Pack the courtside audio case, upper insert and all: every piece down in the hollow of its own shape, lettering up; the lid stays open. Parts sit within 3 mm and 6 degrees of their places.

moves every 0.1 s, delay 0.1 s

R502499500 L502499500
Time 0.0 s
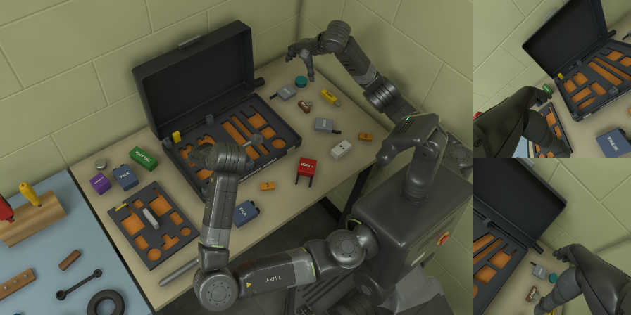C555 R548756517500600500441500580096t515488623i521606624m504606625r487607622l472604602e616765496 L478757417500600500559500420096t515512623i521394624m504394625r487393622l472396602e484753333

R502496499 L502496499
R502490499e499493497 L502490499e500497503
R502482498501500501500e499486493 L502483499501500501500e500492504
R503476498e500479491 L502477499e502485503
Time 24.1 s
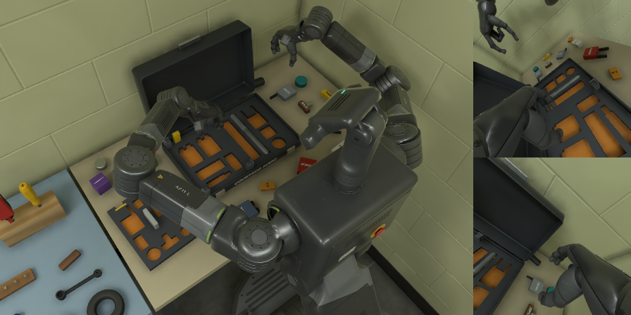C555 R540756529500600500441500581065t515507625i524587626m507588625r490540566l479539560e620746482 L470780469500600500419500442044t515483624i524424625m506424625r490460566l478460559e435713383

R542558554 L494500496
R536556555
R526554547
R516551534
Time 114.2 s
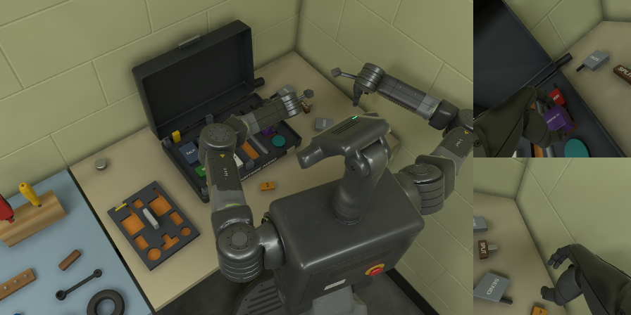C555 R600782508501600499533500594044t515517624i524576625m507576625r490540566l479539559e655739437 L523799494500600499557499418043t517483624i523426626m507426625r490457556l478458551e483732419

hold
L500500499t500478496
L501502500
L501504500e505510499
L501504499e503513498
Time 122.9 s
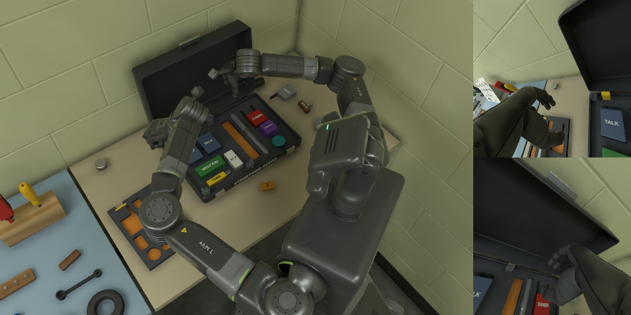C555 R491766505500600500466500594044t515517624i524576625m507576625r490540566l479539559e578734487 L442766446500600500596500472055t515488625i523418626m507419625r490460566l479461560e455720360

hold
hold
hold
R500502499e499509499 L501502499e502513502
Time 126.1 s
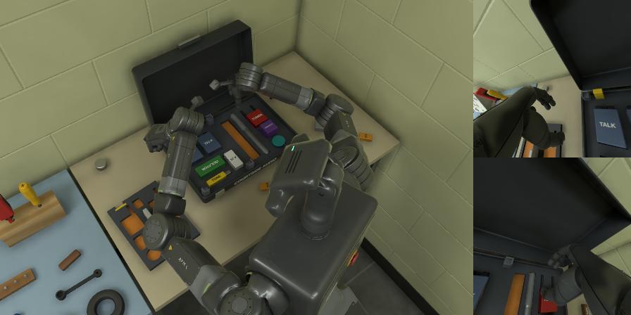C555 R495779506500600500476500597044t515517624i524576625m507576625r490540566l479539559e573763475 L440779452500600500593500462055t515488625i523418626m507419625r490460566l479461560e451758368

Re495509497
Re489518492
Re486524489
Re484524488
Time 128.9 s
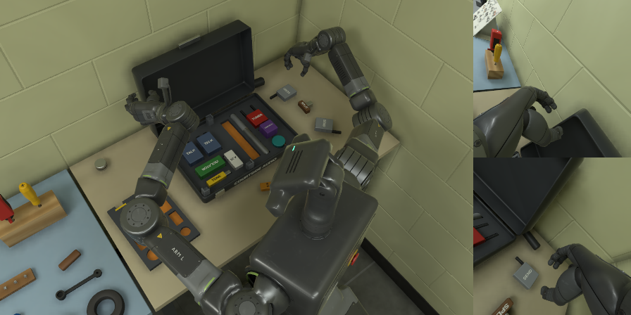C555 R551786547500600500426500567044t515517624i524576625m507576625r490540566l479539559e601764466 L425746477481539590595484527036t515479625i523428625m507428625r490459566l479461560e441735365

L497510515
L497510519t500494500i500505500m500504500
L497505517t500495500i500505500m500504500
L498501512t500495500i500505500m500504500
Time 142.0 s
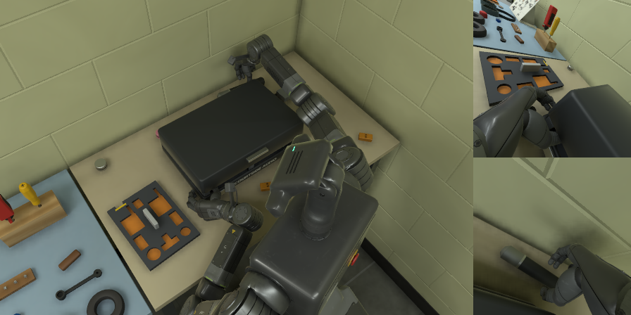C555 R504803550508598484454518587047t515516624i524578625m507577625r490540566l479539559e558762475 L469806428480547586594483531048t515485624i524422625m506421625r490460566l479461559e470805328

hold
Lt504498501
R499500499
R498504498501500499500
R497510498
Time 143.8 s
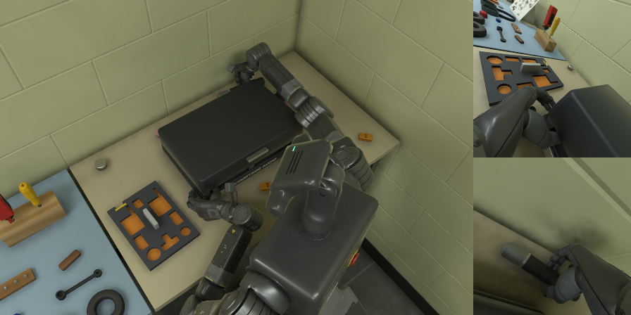C555 R503811550508599485454517587031t515523625i524569625m507569625r490540566l479539559e557765474 L469806428480547586594483531048t515484624i524422625m506421625r490460566l479461559e470805328

Rt500505499i500498499m500498499
Rt501515497i499495499m500494498r500501498l500500498
Rt502523493i499491497m500490496r500500497 Lt504498500
Rt502523493i499490497r500500497l501500497
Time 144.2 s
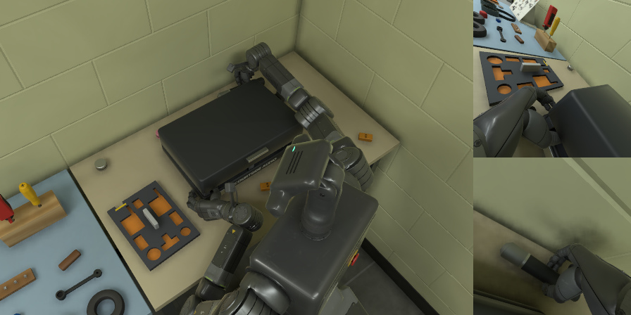C555 R503811550508599485454517587028t515525624i524568625m507568625r490540564l479539558e557765474 L469806428480547586594483530049t515485625i524422625m506421625r490460566l479461559e470805328

Rt502523493i499488497m499488496r500500497
Rr500500497l501501498
R500495499r500500497l500500498
R500488499r500500497l500500498
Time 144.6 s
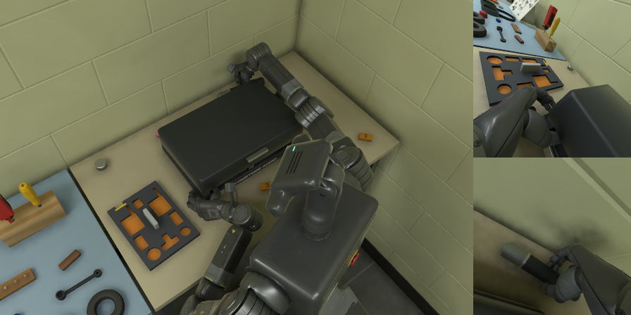C555 R503811550508599485454517587028t515525624i524568625m506568625r491540561l479540555e557765474 L469806428480547586594483530048t515485625i524422625m506421625r490460566l479461559e470805328

R499475499
R499461499r500501497l500501498
R500449498
R501443498
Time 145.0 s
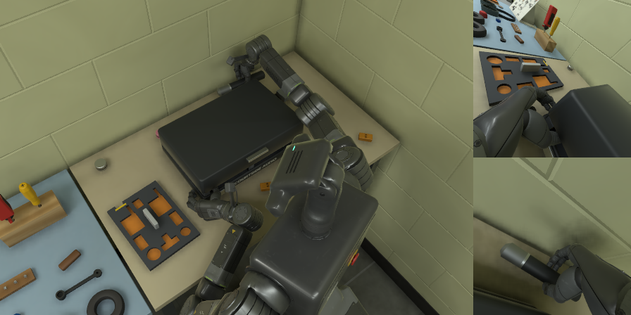C555 R503798550508599485454517587028t515525624i524568625m506568625r491541557l479540552e557761475 L469806428480547586594483530048t515485625i524422625m506421625r490460566l479461559e470805328

R504441493500499500500r499501499l500501499
R511442485500497500500
R522448473500495500500e531492504
R533457461499493501500r500502499l500501499
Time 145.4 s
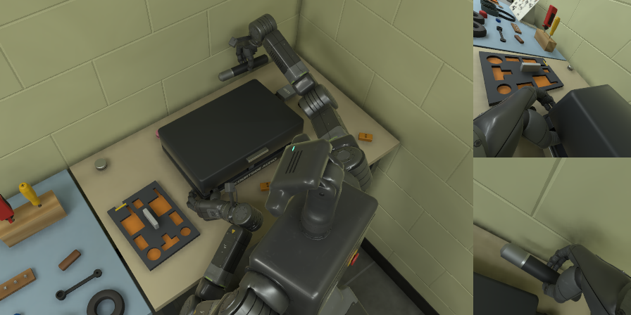C555 R507776545508599486451517586028t515525624i524568625m506568625r490541557l478541552e563755478 L469806428480547586594483530049t515485625i524422625m506421625r490460566l479461559e470805328

R542469451499492501500
R545483447498491501500
R544493447498491501500
R540496452498491501500
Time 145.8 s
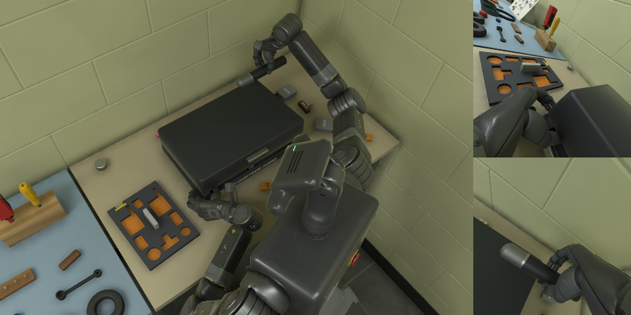C555 R525768525508599486441516579028t515525624i524568625m506568625r490543556l478542551e589758474 L469806428480547586594483530048t515485625i524422625m506421625r490460566l479461559e470805328

R535497455498491500500e546507480
R535498455498491500500e532520477
R538500452498491500500e525530474
R543500450498491500500e529527469
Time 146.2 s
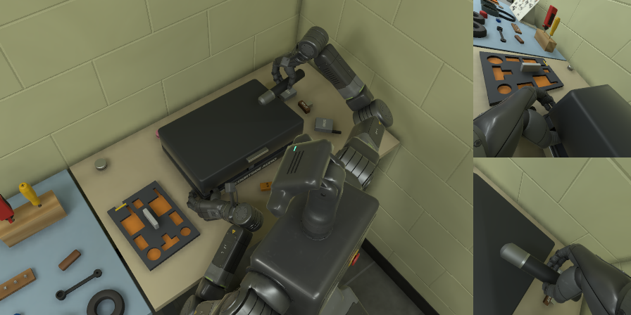C555 R540767506509599486432516571028t515525624i524568625m506568625r490543556l478542551e603764465 L469806428480547586594483530048t515485625i524422625m506421625r490460566l479461559e470805328

R545501447498491500500e536522464
R546507446498491500500e540519456
R546518445498490500500e541521445 Lt504499499
R544531448498490500500e544519430
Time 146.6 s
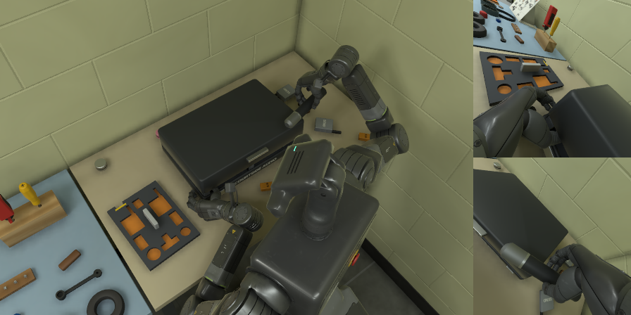C555 R559771485510599486423516562028t515525624i524568625m506568625r490543556l478542551e618774447 L469806428480547586594483531048t515484624i524422625m506421625r490460566l479461559e470805328

R541543451498491500500e548509416
R532550462498493500500e540501417
R522553474498496500500e522504430
R510551488499498500500e504511451 Lt503501501
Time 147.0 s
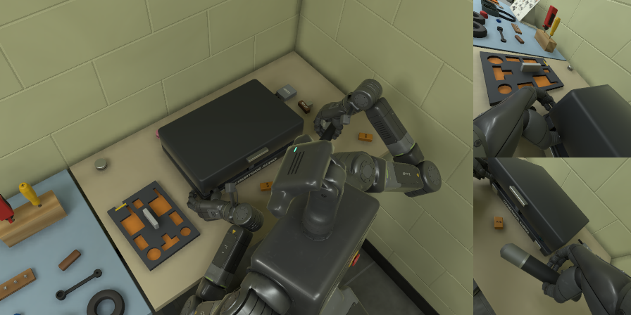C555 R573790469510598486417517553028t515525624i524568625m506568625r490543556l478542551e633777415 L469806428480547586594483531047t516483623i524422625m506421625r490460566l479461559e470805328

R503549496e491520467
R499538499e489518479
R498526500e492512486 Lt503500500
R499513500 Lt502500500
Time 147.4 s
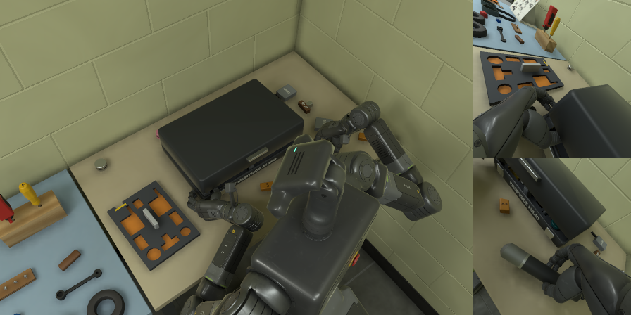C555 R574806468511598485417517552028t515525624i524568625m506568625r490543556l478542551e630783406 L469806428480547586594483531048t516485624i524422625m506421625r490460566l479461559e470805328

R499504500
hold
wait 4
R498498501 Lt502500501
hold
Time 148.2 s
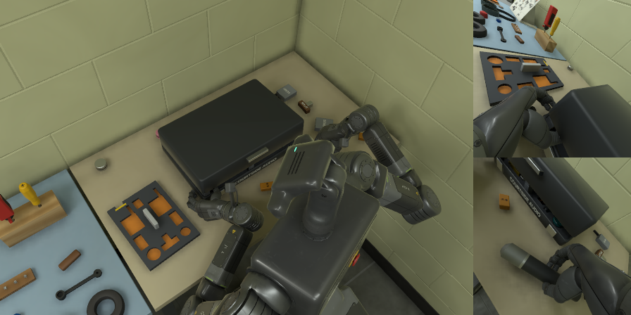C555 R574809468511598485417517552028t515525624i524568625m506568625r490543556l478542551e629784404 L469806428480547586594483531048t515485624i524422625m506421625r490460566l479461559e470805328

hold
hold
R498499499
R498501500
R498503500
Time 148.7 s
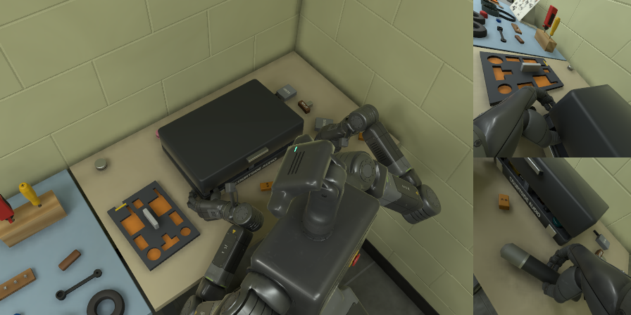C555 R574809468511598485417517552028t515525624i524568625m506568625r490543556l478542551e629784404 L469806428480547586594483531049t515485625i524422625m506421625r490460566l479461559e470805328

R499504500 Lt503499499
R499504500
R499502500
R498501500
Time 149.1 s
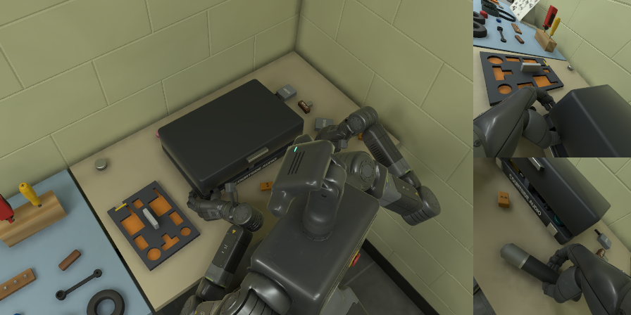C555 R574811468511598485417517553028t515525624i524568625m506568625r490543556l478542551e629785404 L469806428480547586594483531048t515484624i524422625m506421625r490460566l479461559e470805328

hold
R499498500 L499500500500500500500
R499498500
hold
hold
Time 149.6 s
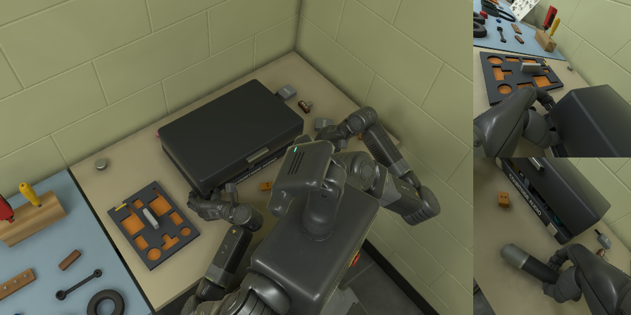C555 R574811468511598485417517553028t515525624i524568625m506568625r490543556l478542551e629784404 L469806428480547586594484531048t515484624i524422625m506421625r490460566l479461559e470805328

Lt502501501
Ri498488496
R499499499t502520495i498489497m500490497
Rt501509498i499495499m500495499
Rt500500499i501500500m500501500
R498498500t500499500i501501500
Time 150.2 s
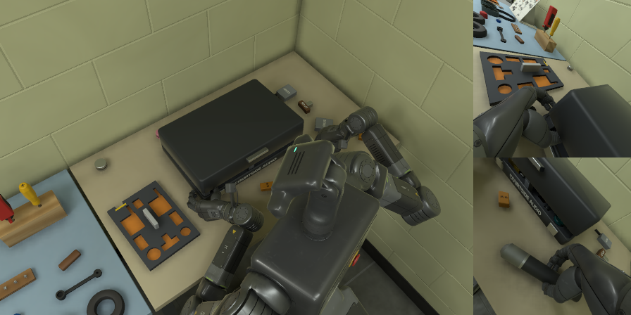C555 R574811468511598485417517553029t515524624i523568626m506568625r490543556l478542551e629784403 L469806428480547586594484530049t515485625i524422625m506421625r490460566l479461559e470805328

Rt500499500i500502500m500502500
R498498500t500499500i500503500m500502500
R499497500t500497500i500504500m500504500
R499491500t500494500i500507500m500506500r500498504l500498503
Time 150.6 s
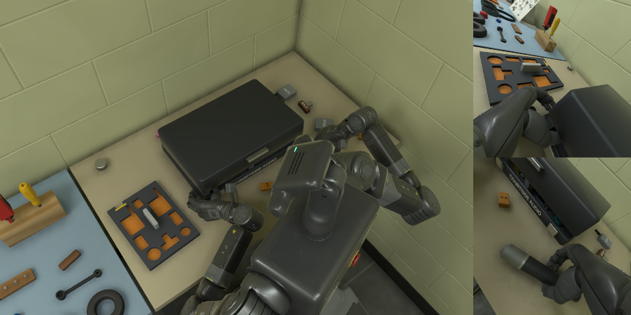C555 R574811468511598485417517552034t515522624i524571626m506571625r490543556l478542551e629784404 L469806428480547586594484531049t515485625i524422625m506421625r490460566l479461559e470805328

R499483500t500495500m500505500r500499503l501497505 Lt502499499
R498476500r500498507l500499503
R498473499r500500504l501499505
R499480500m500501500r500500504
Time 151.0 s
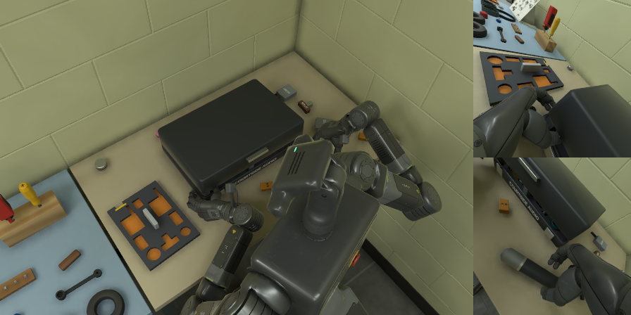C555 R574802468511598485417517552045t515517624i524577626m506576625r490541562l478540556e631782408 L469806428480547586594484531048t515484624i524422625m506421625r490460566l479461559e470805328

R499490500r500500502l501499504
Rr500500502l500500502
Lt502501501
Rr500499501
Rr500499501e497503500
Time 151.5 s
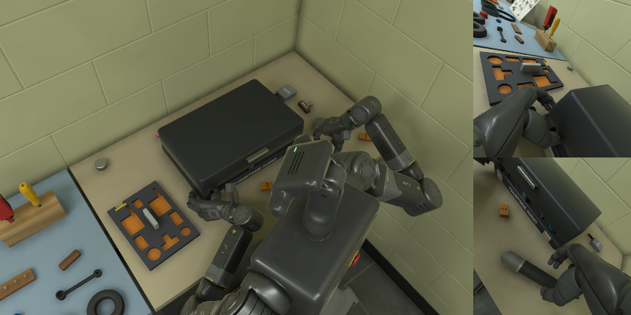C555 R574800468511598485417517553046t515516624i524577626m506577625r490541565l479539560e631782409 L469806428480547586594484531048t515485624i524422625m506421625r490460566l479461559e470805328

Re490512501
Re482520502 Lt502500500
Re478523503
Re480520503
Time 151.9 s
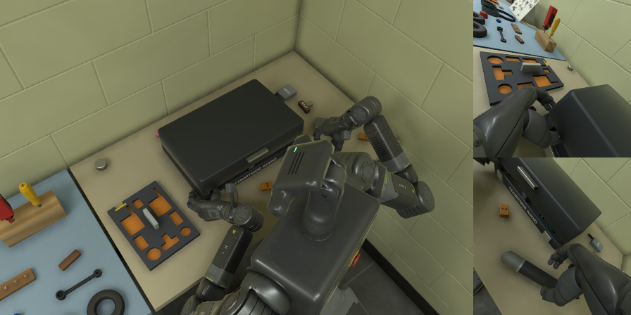C555 R574800468511598485417517553046t515516624i524577626m506577625r490540566l479539560e625788410 L469806428480547586594484531048t515485624i524422625m506421625r490460566l479461559e470805328

hold
hold
hold
R499492503t500505500i500494500m500495500e505493506
